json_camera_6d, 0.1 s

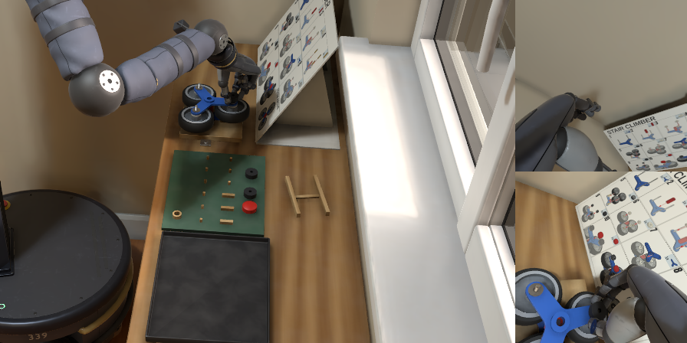R -55 -173 1768, -8 77 63, 65 -44 62, 18, tips 15 29 124, 25 62 126, 6 63 125, -10 41 57, -21 40 52. L 62 -645 1608, -8 78 63, -97 9 -24, 96, tips 15 12 123, 21 -106 124, 4 -106 125, -13 -107 122, -28 -104 102. Camera 1815, 8 -78 -63
{"right": {"position": [-0.055, -0.173, 1.768], "rotation": [-0.759, -0.456, 0.465, 0.646, -0.439, 0.624], "gripper": 0.018, "thumb": [0.015, 0.029, 0.124], "index": [0.025, 0.062, 0.126], "middle": [0.006, 0.063, 0.125], "ring": [-0.010, 0.041, 0.057], "little": [-0.021, 0.040, 0.052]}, "left": {"position": [0.062, -0.645, 1.608], "rotation": [0.242, 0.625, -0.742, -0.967, 0.092, -0.238], "gripper": 0.096, "thumb": [0.015, 0.012, 0.123], "index": [0.021, -0.106, 0.124], "middle": [0.004, -0.106, 0.125], "ring": [-0.013, -0.107, 0.122], "little": [-0.028, -0.104, 0.102]}}

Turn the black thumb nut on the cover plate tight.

{"right": {"position": [-0.055, -0.173, 1.768], "rotation": [-0.415, -0.599, 0.685, 0.906, -0.206, 0.369], "gripper": 0.003, "thumb": [0.017, 0.044, 0.120], "index": [0.023, 0.052, 0.123], "middle": [0.006, 0.057, 0.123], "ring": [-0.011, 0.042, 0.057], "little": [-0.021, 0.040, 0.052]}, "left": {"position": [0.062, -0.645, 1.608], "rotation": [0.242, 0.625, -0.742, -0.967, 0.093, -0.237], "gripper": 0.096, "thumb": [0.015, 0.012, 0.123], "index": [0.021, -0.106, 0.124], "middle": [0.004, -0.106, 0.125], "ring": [-0.013, -0.107, 0.122], "little": [-0.028, -0.104, 0.102]}}
